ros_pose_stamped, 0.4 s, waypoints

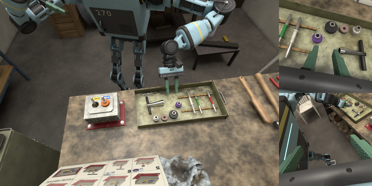R 312 -99 382, -11 83 -55, 99 2 -16, 110. L 469 416 68, 65 24 -72, 34 -94 0, 33. Base. Camera 913 393 720, -51 -17 -84, -24 97 -5
right_pose: {position: {x: 0.3121, y: -0.0989, z: 0.3819}, orientation: {x: -0.642, y: -0.604, z: -0.276, w: 0.383}}
right_gripper: {position: 0.1100}
left_pose: {position: {x: 0.4686, y: 0.4159, z: 0.0678}, orientation: {x: -0.912, y: -0.160, z: -0.370, w: 0.068}}
left_gripper: {position: 0.0326}
base: {forward: 0.0000, left: 0.0000, turn_left: 0.000}

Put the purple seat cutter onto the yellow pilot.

right_pose: {position: {x: 0.3122, y: -0.0989, z: 0.3818}, orientation: {x: -0.642, y: -0.604, z: -0.276, w: 0.383}}
left_pose: {position: {x: 0.4791, y: 0.4259, z: 0.0678}, orientation: {x: -0.908, y: -0.184, z: -0.368, w: 0.077}}
left_gripper: {position: 0.0276}
base: {forward: 0.0001, left: 0.0001, turn_left: 0.000}
